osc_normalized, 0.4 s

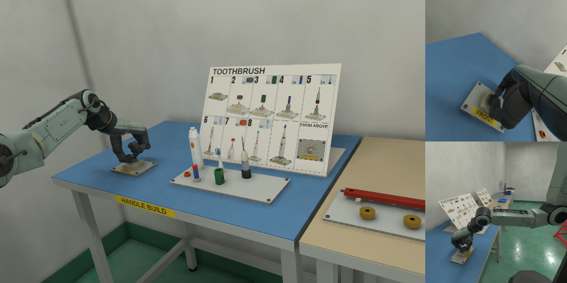R 497 261 33, 7 2 -100, 97 24 7, 0, tips 23 44 127, 24 70 130, 8 52 89, -13 49 79. Camera 48 -705 445, 59 73 -35, 74 -66 -13

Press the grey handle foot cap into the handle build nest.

[0.005, 0.006, 0.017, 0.000, 0.000, 0.000, 0.90, -0.004, -0.015, 0.009, -0.003, 0.008, -0.001, 0.000, 0.000, 0.000, 0.000, 0.000, 0.000]
